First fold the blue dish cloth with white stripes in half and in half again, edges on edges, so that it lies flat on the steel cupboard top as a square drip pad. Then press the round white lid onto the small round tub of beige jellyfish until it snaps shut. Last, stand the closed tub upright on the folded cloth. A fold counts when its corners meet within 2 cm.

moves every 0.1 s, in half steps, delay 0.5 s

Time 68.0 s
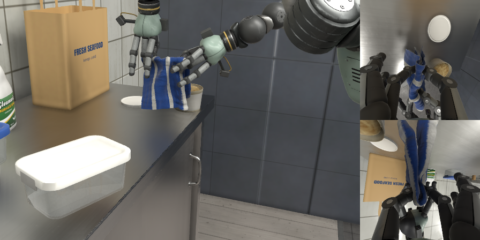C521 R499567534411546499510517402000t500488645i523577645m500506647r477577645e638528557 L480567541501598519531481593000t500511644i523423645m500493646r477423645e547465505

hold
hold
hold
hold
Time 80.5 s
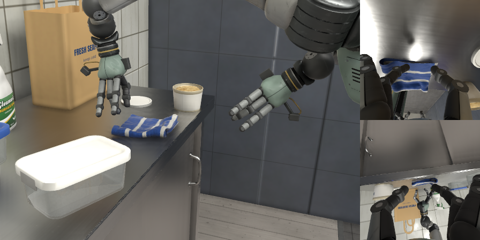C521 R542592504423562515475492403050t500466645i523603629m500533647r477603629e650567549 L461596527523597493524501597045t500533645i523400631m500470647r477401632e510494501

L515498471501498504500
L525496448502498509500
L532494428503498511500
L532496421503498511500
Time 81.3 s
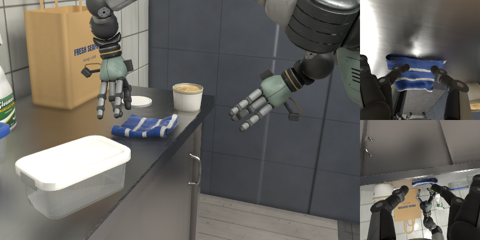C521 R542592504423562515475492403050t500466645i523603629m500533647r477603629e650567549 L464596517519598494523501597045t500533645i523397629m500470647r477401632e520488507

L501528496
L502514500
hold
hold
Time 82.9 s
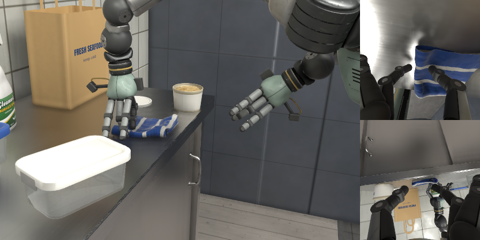C521 R542592504423562515475492403050t500466645i523603629m500533647r477603629e650568549 L469603500512599496521501598032t500526645i523397629m500477647r477397629e524490511

L501500496t500495500m500506500
L501500496t500495500m500506500
L500500498t500495500m500506500
Lt500495500m500506500
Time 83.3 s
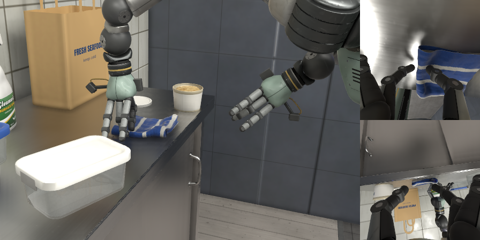C521 R542592504423562515475492403050t500466645i523603629m500533647r477603629e650568549 L469603499512599496521501598020t500520645i523397629m500483647r477397629e524490511

Lt500495500m500506500
Lt500495500m500506500
Lt500495500m500506499
Lt500495500m500505499
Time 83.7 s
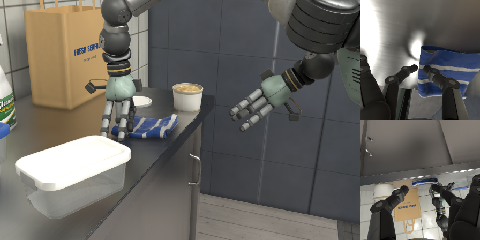C521 R542592504423562515475492403050t500466645i523603629m500533647r477603629e650568549 L468603497512599496521501598008t500515645i523397629m500490647r477397629e524490510

Lt500494500
Lt500493499
L500502500t500496499
L500502498t500492496i500502502m500513494r500502502
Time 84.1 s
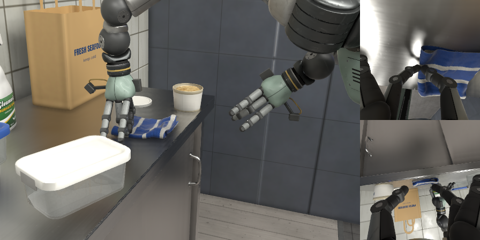C521 R542592504423562515475492403050t500466645i523603629m500533647r477603629e650568549 L468603497512599496521501598000t500510645i523397629m500495648r477397629e524490510

L501502496t500488494i500506505m500521490r500505504
L499500496t500485492m500525486r500506505
L499500496i500506505r500506505
L501500496i500506505r500506505
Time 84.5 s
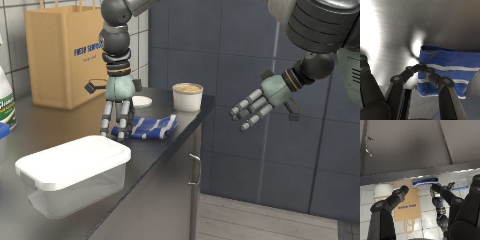C521 R542592504423562515475492403050t500466645i523603629m500533647r477603629e650568549 L468603497512599496521501598000t500508646i523397629m500494649r477397629e523490510

L500502498i500507505r500506505
L500502498i500507505r500507505
Li500505504
L501500502i500505503
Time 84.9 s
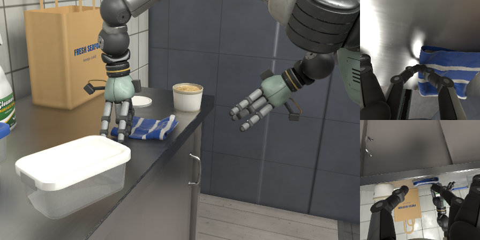C521 R542592504423562515475492403050t500466645i523603629m500533647r477603629e650568549 L468603496512599496521501598000t500507645i523403633m500495648r477402633e523490510

Li500502501r500502501
Li500499499r500502501
Lr500503502
Li500495497r500504502
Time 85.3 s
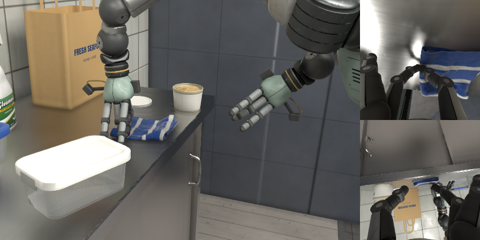C521 R542592504423562515475492403050t500466645i523603629m500533647r477603629e650568549 L468603495512599496521501598000t500506645i523410639m500495648r477410639e522490510

hold
L501498502t500490494m500520489r500499499
L501492502t500502498i500496497m500504495r500490494
L503488503t500514499i500491494m500487498r500484489
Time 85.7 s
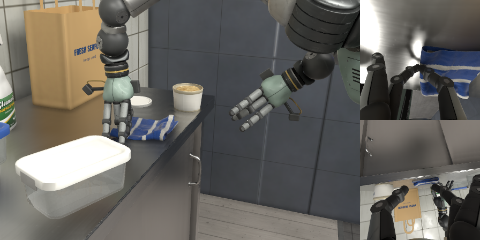C521 R542592504423562515475492403050t500466645i523603629m500533647r477603629e650568549 L468603495512599496521501598000t500506645i523416643m500495648r477413641e522490510

L503484503t500517500i500485488m500482499r500486489
L501486504r500491492
L496488507r500496496
L492494508i500496496r500496496
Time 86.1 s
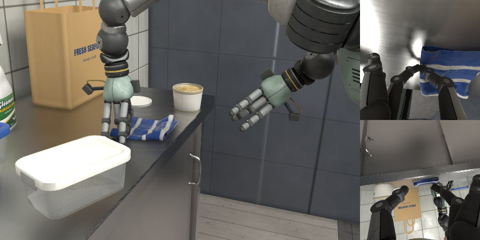C521 R542592504423562515475492403050t500466645i523603629m500533647r477603629e650568549 L467602495512599496521501598000t500508645i523412641m500495648r477412641e523490510

L492500508i500497497
L496502507i500497497r500496496
hold
L501500502
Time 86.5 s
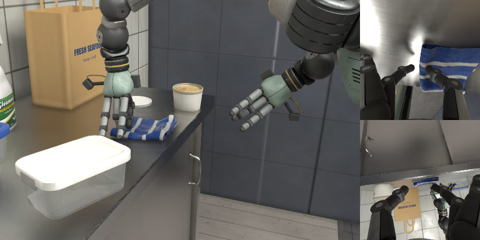C521 R542592504423562515475492403050t500466645i523603629m500533647r477603629e650568549 L467599495512599496521501598027t500523645i523400631m500479647r477402633e524488509

hold
Li500496496
Lr500496497
hold
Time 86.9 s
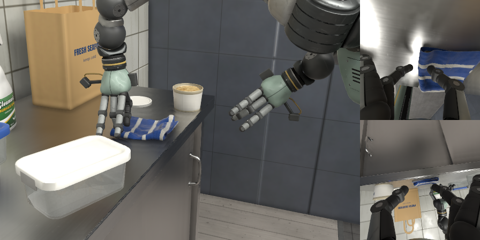C521 R542592504423562515475492403050t500466645i523603629m500533647r477603629e650568549 L466599496512599496521501598030t500525645i523400632m500477647r477403634e523488509

L501506502
L501514502r500496496
L500518502
L500518502r500496497
L500514500r500497498
L502508500r500497497
L502504500
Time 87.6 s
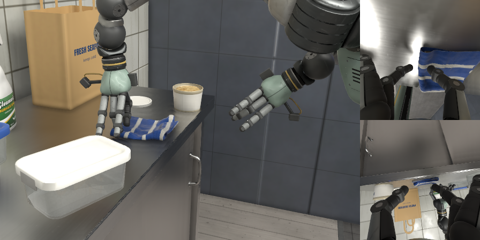C521 R542592504423562515475492403050t500466645i523603629m500533647r477603629e650568549 L466600496512599496521501598030t500525645i523400631m500477647r477400632e522489509

L502502499r500498498
L501502496
L499502496
L499500496
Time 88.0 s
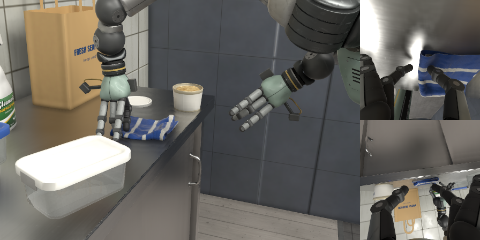C521 R542592504423562515475492403050t500466645i523603629m500533647r477603629e650568549 L465603496512599496521501598030t500525645i523400631m500477647r477398630e521491509

L499500496
L499500496
L499500496
L500500498
